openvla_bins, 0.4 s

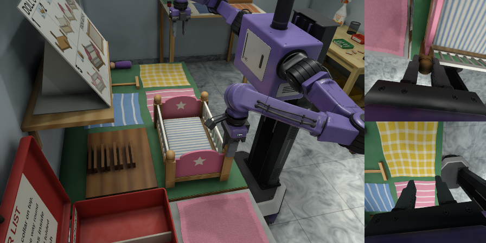R -16 -444 1393, -5 77 64, 93 -19 31, 43. L 154 92 921, -6 77 63, -20 -63 75, 29. Base. Camera 793, 5 -77 -63

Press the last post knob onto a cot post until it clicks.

128 128 128 128 128 128 118 128 131 130 128 128 128 0 128 128 128
